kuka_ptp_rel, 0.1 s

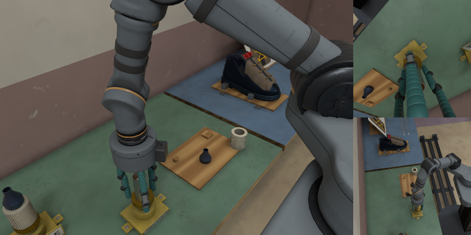R joints 43 -73 50 115 -5 17 -156, 469 61 75, 0 0 -100, -5 100 0, 59. Torso joints 872. Camera 110 302 620, 56 -59 -58, -74 -68 -2

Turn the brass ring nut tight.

PTP_REL {A1 -0.05, A2 -0.04, A3 -0.03, A4 0.11, A5 -0.32, A6 -0.10, A7 6.33}
GRIP(46.5)
